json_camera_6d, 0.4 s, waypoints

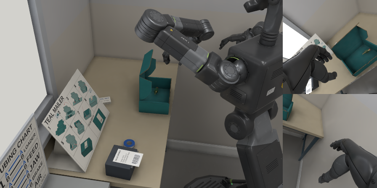R 530 -255 1877, -15 74 65, -81 -47 35, 96, tips 15 -12 123, 21 106 124, 4 107 125, -12 107 122, -28 104 103. L 158 -157 1497, -9 79 61, 95 25 -19, 42, tips 15 -18 125, 21 -75 126, 4 -75 125, -12 -76 121, -28 -77 109. Base. Camera 1901, 1 -81 -59
{"right": {"position": [0.530, -0.255, 1.877], "rotation": [-0.567, 0.478, -0.670, -0.810, -0.471, 0.350], "gripper": 0.096, "thumb": [0.015, -0.012, 0.123], "index": [0.021, 0.106, 0.124], "middle": [0.004, 0.107, 0.125], "ring": [-0.012, 0.107, 0.122], "little": [-0.028, 0.104, 0.103]}, "left": {"position": [0.158, -0.157, 1.497], "rotation": [0.299, -0.559, 0.773, 0.950, 0.252, -0.186], "gripper": 0.042, "thumb": [0.015, -0.018, 0.125], "index": [0.021, -0.075, 0.126], "middle": [0.004, -0.075, 0.125], "ring": [-0.012, -0.076, 0.121], "little": [-0.028, -0.077, 0.109]}, "base": [0.000, 0.000, 0.000]}

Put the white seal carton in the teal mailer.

{"right": {"position": [0.526, -0.255, 1.876], "rotation": [-0.567, 0.481, -0.669, -0.811, -0.468, 0.352], "gripper": 0.096, "thumb": [0.015, -0.012, 0.123], "index": [0.021, 0.106, 0.124], "middle": [0.004, 0.106, 0.125], "ring": [-0.012, 0.107, 0.122], "little": [-0.028, 0.105, 0.102]}, "left": {"position": [0.153, -0.156, 1.498], "rotation": [0.299, -0.560, 0.772, 0.950, 0.249, -0.188], "gripper": 0.042, "thumb": [0.015, -0.018, 0.125], "index": [0.021, -0.075, 0.126], "middle": [0.004, -0.075, 0.126], "ring": [-0.012, -0.076, 0.121], "little": [-0.028, -0.078, 0.109]}, "base": [0.037, 0.036, 0.005]}
